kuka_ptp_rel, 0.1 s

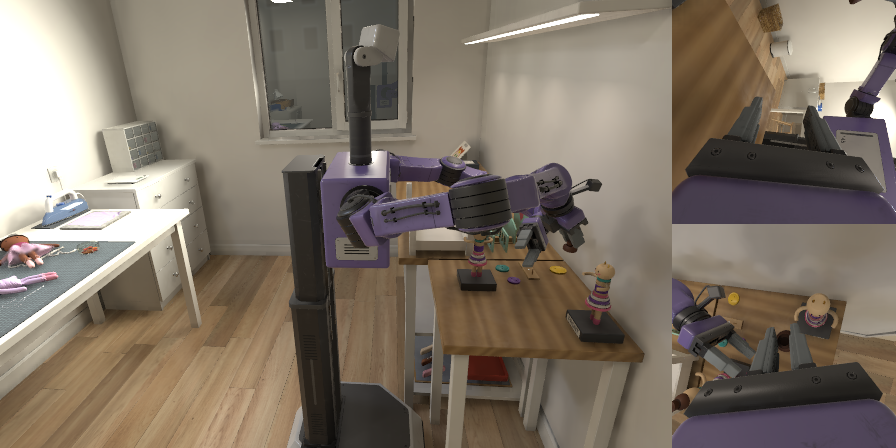R joints 118 41 66 104 74 57 31, 596 -89 1036, 50 31 -81, 37 -92 -13, 20. L joints 83 25 74 59 138 98 -66, 520 21 937, -49 -81 -31, -43 -8 90, 59. Torso joints 732. Base. Camera 134 -1096 1482, -14 92 -37, 99 13 -5

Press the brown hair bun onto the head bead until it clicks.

R: PTP_REL {A1 -0.72, A2 -0.63, A3 0.16, A4 -2.73, A5 2.30, A6 0.68, A7 -6.82}
R: GRIP(0.0)
